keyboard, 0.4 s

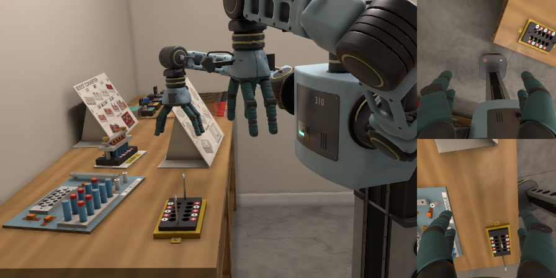R -108 344 1310, 1 100 -3, 97 -2 -26, 112, tips 19 -66 131, 19 66 131, -19 66 131, -19 -66 131. L 70 203 822, 0 100 0, -26 0 97, 112, tips 19 66 131, 19 -66 131, -19 -66 131, -19 66 131. Base. Camera 1390, -1 28 96, 100 5 0

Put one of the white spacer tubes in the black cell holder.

R> a3 f3 s2 q3
